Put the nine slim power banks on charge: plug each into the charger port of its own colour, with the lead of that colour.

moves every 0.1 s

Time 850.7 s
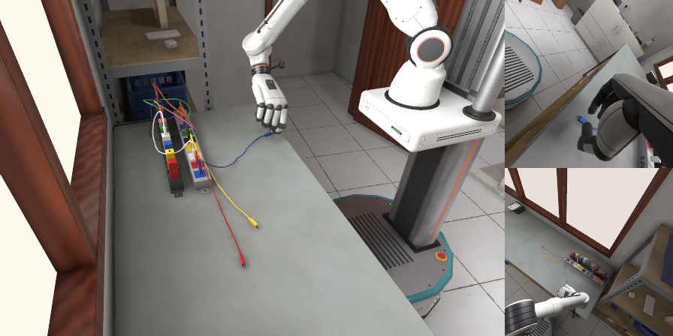C537 R516659513482598490551500414009t524545655i525589657m509562605r486557594l470555584e572518526

R501509499500501500500
R501510499
R501507499
R501504499500501501500
hold
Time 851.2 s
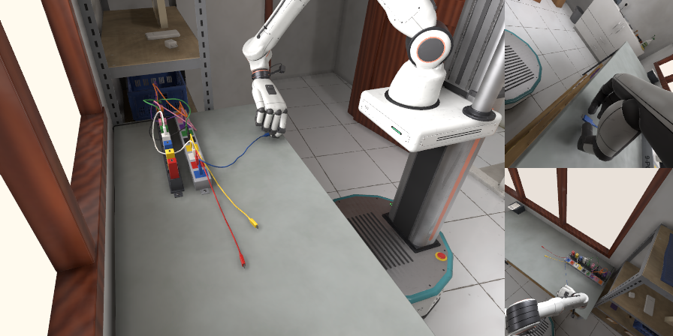C537 R516663513482598490549500413009t524545655i525589657m509562605r486557594l470555584e570520527

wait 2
R501499500
hold
R501500500
hold
R501501500
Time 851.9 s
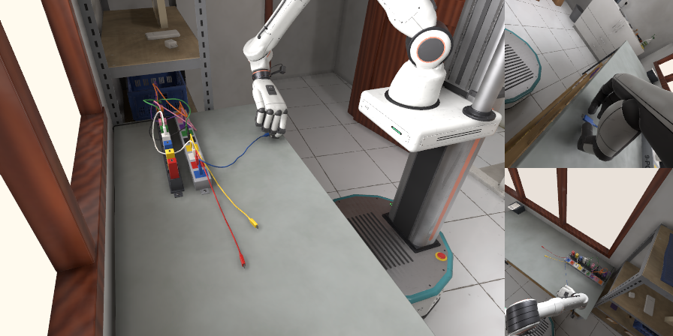C537 R516663513482598490549500413009t524545655i525589657m509562605r486557594l470555584e570520527

R501501500
R501501500
R501501500
R501502500
R501499500
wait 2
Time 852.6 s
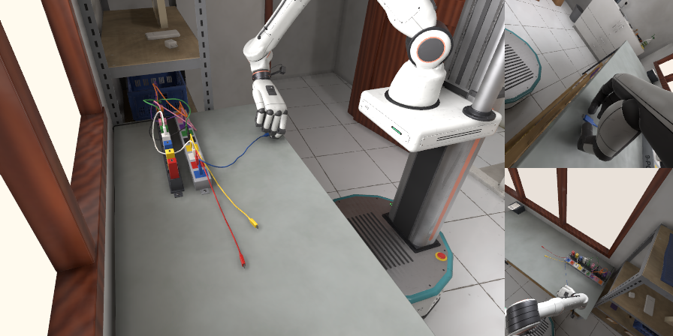C537 R516664513482598490549500413009t524545655i525589656m509562605r486557594l470555584e570520527

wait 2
Ri500499500
hold
R500501500
Rt500503499i500497500
R501501500t500505500i500496501
Ri500496501
Rt500503500i500496501
Rt500503500i500495501
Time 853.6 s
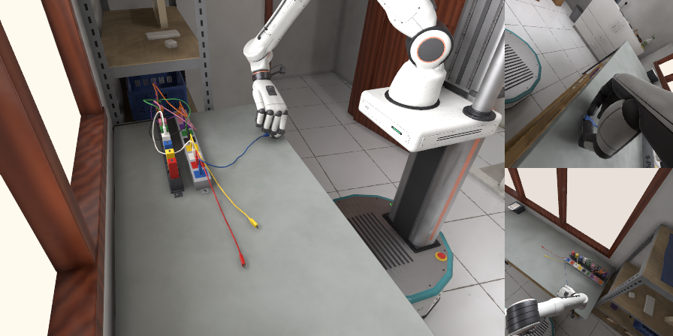C537 R516664512482598490549500413001t524550655i525584656m509562605r486557594l470555584e570520527

hold
Rt500503500i500495500
Rt500499500i500499500
Rt501501498i501498499m500500498r500500498l500500499
Rt501502498i501497499m500499495r500500496l501500496
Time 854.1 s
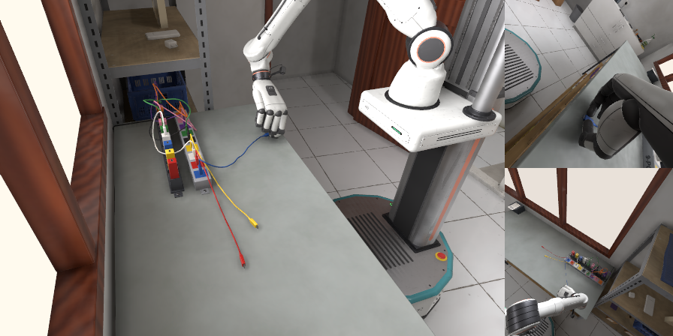C537 R516664512482598490549500413000t524551654i526581656m509562604r486557593l470555584e570521527

R500500501t500504498r500500496
R500497501t500503499m500500495r500500496l501501496
R501494500m500500495r500500496l501501496
R501492500t501503499m500500496r500500496
R501492500t501502499i500498499m500500496r500501496l500501497
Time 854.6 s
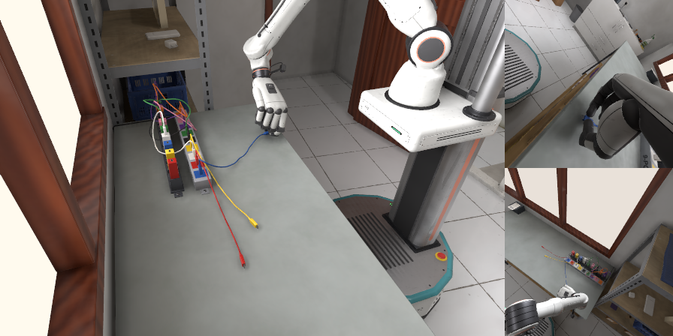C537 R515662513481598490549500413000t524552654i526580656m509561596r486556586l470557577e571519527

R501495500t501502500m500501498r500502498l500501499
Rm500501500
Rm500501502l500500501
Rt500502499m500500502
R501499499499500499500
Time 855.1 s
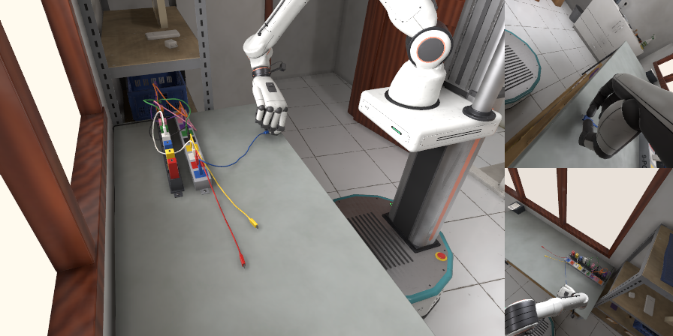C537 R516661513482598490549500413000t525552655i526580656m509562596r486558585l469557577e572519526

R504498497496502498500
R507498496494504497500
R509499495493505496500
R510499494492505496500
R511499494491506496500
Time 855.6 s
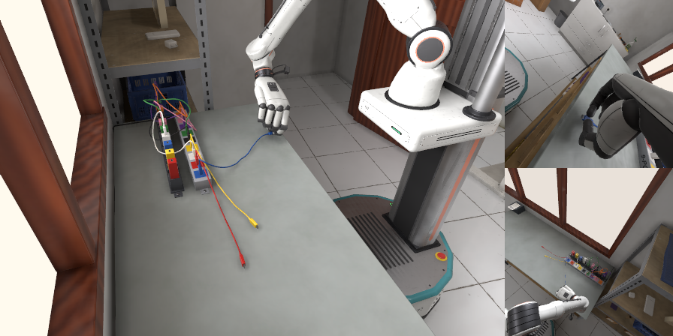C537 R519660510486597481543488410000t525552655i526580656m509562596r486558585l469557577e571521529

R512498493490507496500
R512498492488508496500
R512499492487508496500
R513500491487507496500t500503499i500497499
R513499491487507496500m500500499r499501499
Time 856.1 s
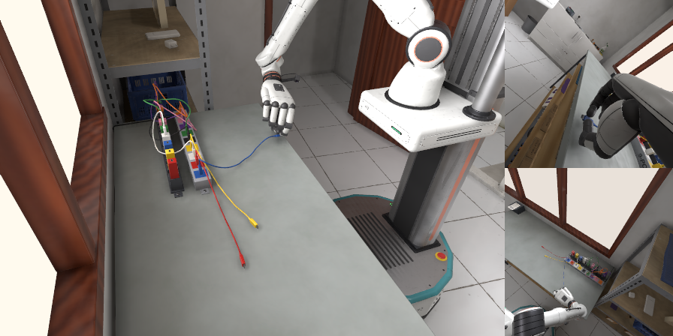C537 R526659504490591460527464411000t524552655i526580657m509562596r486558585l469557577e570524535

R513500491486508496500
R513500490486508496500m500501498l501500499
R512501490485508497500t501504498i501496498r500501499
R511501490485508498500m500501498r500501498l501501498
R511501491485508498500
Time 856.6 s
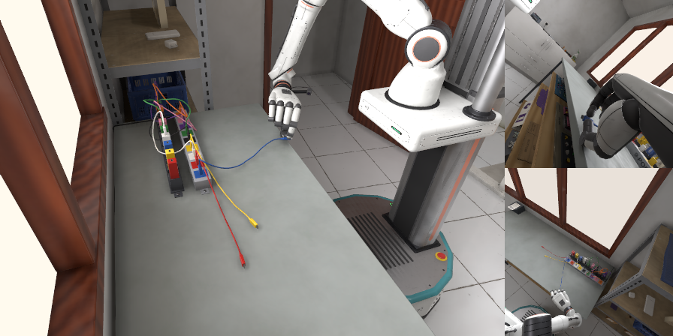C537 R531659498488580441512442419000t524552655i526580657m509563594r486559584l470558576e567531543

R511502490485508498500m500500498
R511505490484508498500r500501499l500500499
R511506489484507499500
R509507488484506500500
R508505489485506500500
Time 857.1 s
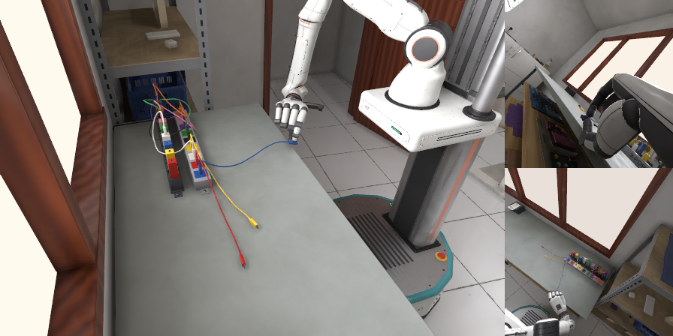C537 R536659491479560423500421439000t524552655i526580657m509563592r486560582l469558574e564543550

R507504491486506500500t500504498
R507504492486505500500
R506504493487504501500
R505504494489504501500
R504503494490503501500i500497499
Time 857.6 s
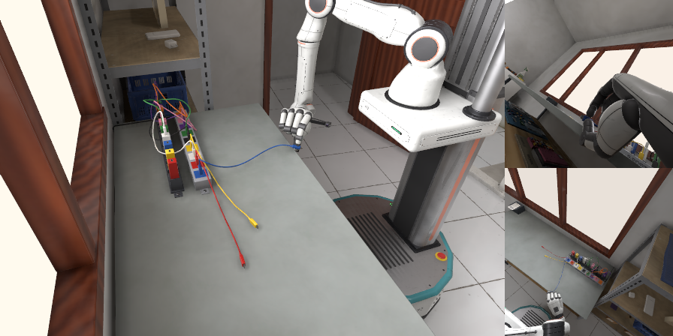C537 R538660488472543414496410457000t524552655i526580657m509563592r486560582l469558574e560559554

R503503495490503501500t500503499m500500501l501500501
R503503496491502501500m500500502r500499501
R502502497493502501500l501499502
R501501498m500500502r500499501
Ri500498499r500499502
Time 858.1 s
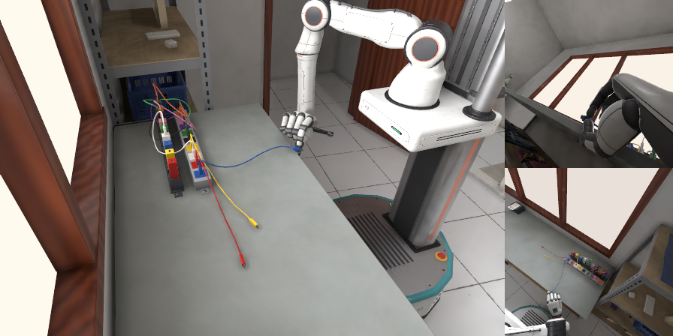C537 R539661486468530410496405470000t524552655i526580657m509563594r486559584l470557576e558569554

Rm500499502l500500501
hold
R501500499499500500500
R500501499498499500500
R499502499496498501500
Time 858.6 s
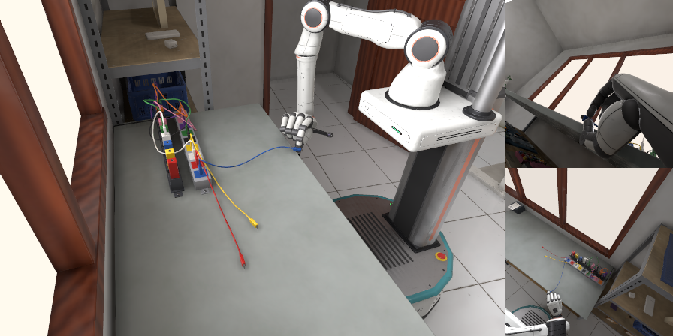C537 R539661486469528409496404472000t524553655i526580657m509562595r486559585l469557577e557571554

R500503500495497501500
R500503499496498501500t500502499m500500501l501500501
R500502499t500501500i500499500m500500501l500500501
Rt500499500i500501500m500500499l500500499
Rt500498500m500500499l500500499
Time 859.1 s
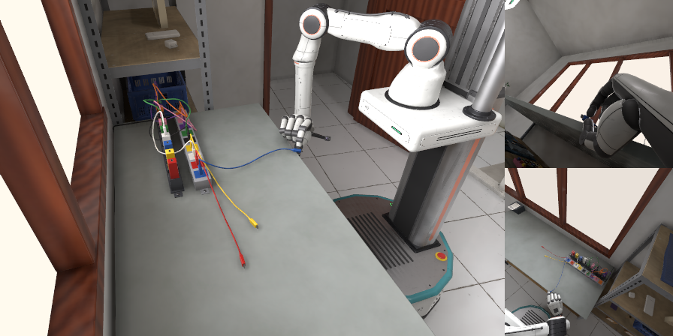C537 R539662485471523407498403476000t524553654i526581658m509562595r486559585l469557577e556576553

Rt500497500i500502499
Rt499496501i499503500
Rt499492501i499507500m500500502r500500502l500500502
Rt499491501m500501505r500498504
Rt500492500m499501505r500499506l500500504
